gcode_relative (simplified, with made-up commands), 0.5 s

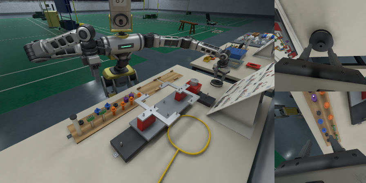R 329 -268 244, 0 0 -100, 100 9 0, 58. L 453 662 59, 2 26 -97, -100 8 0, 54. Base. Camera 925 -343 559, -72 38 -58, 47 89 1

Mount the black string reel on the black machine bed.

T2 G91 G1 X-0.3 Y0.2 Z-17.1
